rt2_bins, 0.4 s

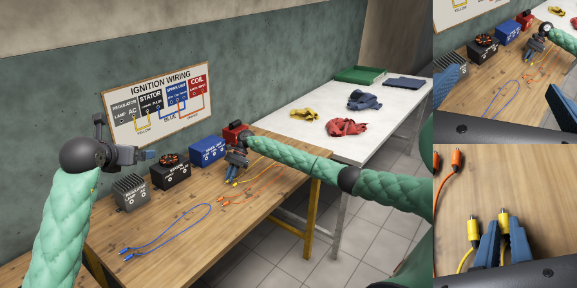R 956 -210 18, -13 65 -75, 98 19 0, 13. L 758 268 436, 60 -66 -46, -75 -66 -3, 110. Camera 35 482 830, 72 -50 -47, -59 -80 -6

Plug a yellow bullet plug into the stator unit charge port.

0 128 129 134 128 128 128 254 128 128 128 128 128 128 0
